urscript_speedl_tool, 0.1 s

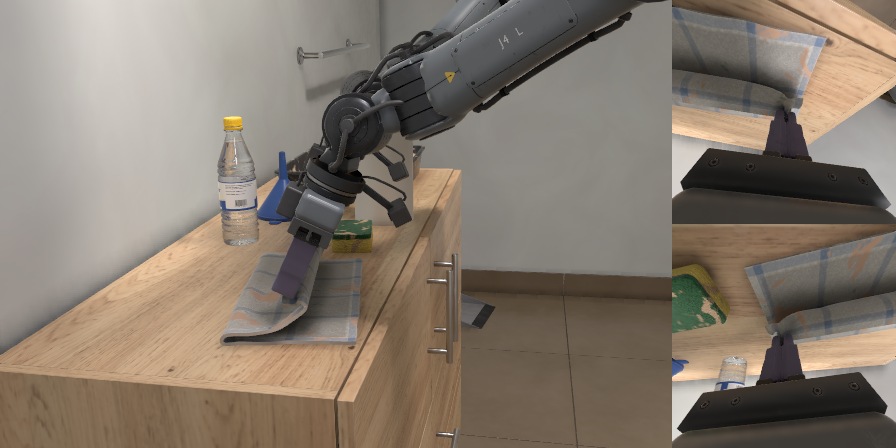R -50 303 1133, -44 90 3, -7 0 -100, 3. L -70 305 871, -44 90 3, -8 0 -100, 3. Base. Camera 1173, -1 26 97, 100 4 0

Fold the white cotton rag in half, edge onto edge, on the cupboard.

speedl(in_tool([0.072, -0.001, 0.018, 0.00, 0.00, 0.00]), a=5) # right
rq_move(255) # right
speedl(in_tool([0.070, 0.000, 0.009, 0.00, 0.00, 0.00]), a=5) # left
rq_move(255) # left
set_base([0.000, 0.000, 0.00])
